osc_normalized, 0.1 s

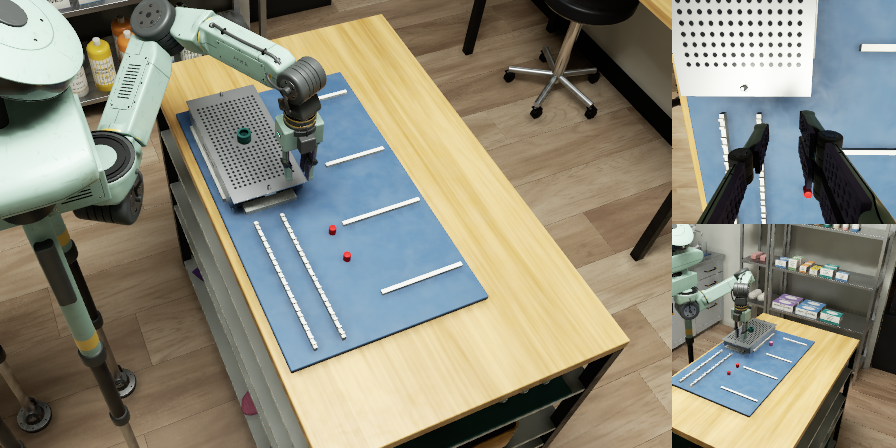R 601 -43 136, -1 1 -100, 100 0 -1, 29. Base. Camera 186 -983 1289, 30 54 -79, 91 -41 6

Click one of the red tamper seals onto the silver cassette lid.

[0.037, -0.141, -0.019, 0.000, 0.000, 0.000, 0.52, 0.000, 0.000, 0.000]
